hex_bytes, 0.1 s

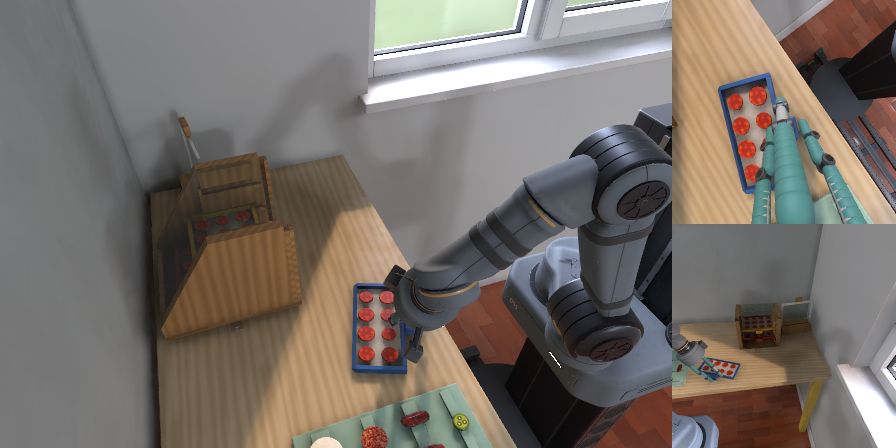R 125 740 539, -4 89 46, 90 -16 40, 47. Base. Camera 768, -2 68 73, 100 2 0

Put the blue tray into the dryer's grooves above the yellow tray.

7FD800807800800800A12800800800
